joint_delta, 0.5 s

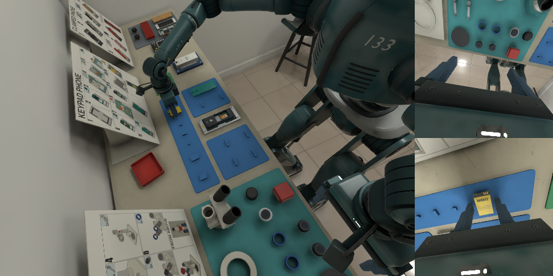R joints 85 48 -100 79 -91 76 -150, 530 -313 24, 0 0 -100, 1 -100 0, 46. L joints -12 122 23 127 120 -78 44, 330 298 230, 0 0 -100, 0 -100 0, 110. Torso joints 337. Base. Camera 516 289 665, -8 -54 -84, -92 37 -15

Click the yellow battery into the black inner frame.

R497499500499499497500485 B500500500
